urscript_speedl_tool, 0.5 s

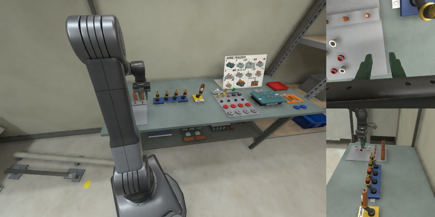R -139 497 604, 0 100 0, 100 0 8, 33. Base. Camera 620, 0 70 71, 100 0 0

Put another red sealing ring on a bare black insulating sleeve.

speedl(in_tool([-0.065, -0.209, 0.096, 0.00, 0.00, -0.33]), a=5)
rq_move(178)
set_base([0.000, 0.000, 0.000])
